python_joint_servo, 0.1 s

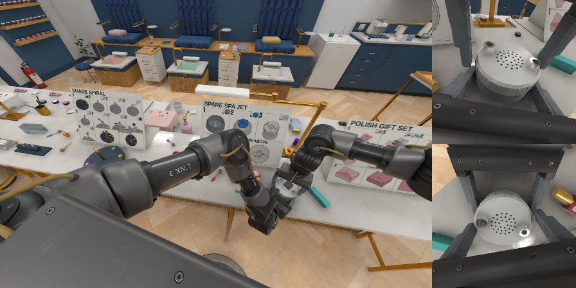R joints 82 20 -103 91 -74 -8 171, 518 -157 51, 0 0 -100, 18 98 0, 102. L joints 75 -23 -146 83 -19 -76 -22, 504 -151 16, 85 -39 -36, -42 -91 0, 90. Torso joints 924. Base. Head 20 48. Camera 125 27 668, 63 23 -74, 34 -94 0
right.servo_j([1.432, 0.355, -1.795, 1.587, -1.300, -0.138, 2.978])
right.gripper.move(0.102)
left.servo_j([1.305, -0.409, -2.545, 1.445, -0.323, -1.329, -0.388])
left.gripper.move(0.090)
torso.move(0.924)
base.move(0.000, 0.000, 0.000)
head.move(0.350, 0.838)

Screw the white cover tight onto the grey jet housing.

right.servo_j([1.432, 0.352, -1.795, 1.584, -1.301, -0.135, 2.970])
right.gripper.move(0.107)
left.servo_j([1.306, -0.409, -2.547, 1.446, -0.322, -1.332, -0.387])
left.gripper.move(0.079)
